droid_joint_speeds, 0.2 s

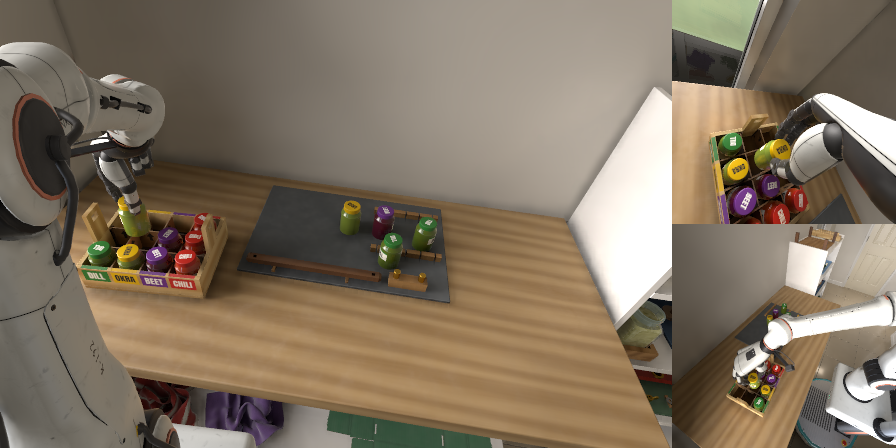R joints -18 6 112 23 38 -61, 571 253 191, 0 1 -100, 69 72 0, 34, tips 21 36 176, 34 91 178, 8 92 178, -14 60 80, -31 59 73. Torso joints 521. Base. Camera -43 -206 743, 74 2 -67, 9 -99 7

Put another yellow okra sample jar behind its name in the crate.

[-0.03, 0.08, 0.12, 0.18, -0.24, -0.09, 0.86, 0.000, 0.000, 0.000, 0.000, 0.000, 0.000, 0.000, 0.000, 0.000, 0.000, 0.000, 0.000, 0.000, 0.000, 0.000, 0.000, 0.000, 0.000, 0.00]
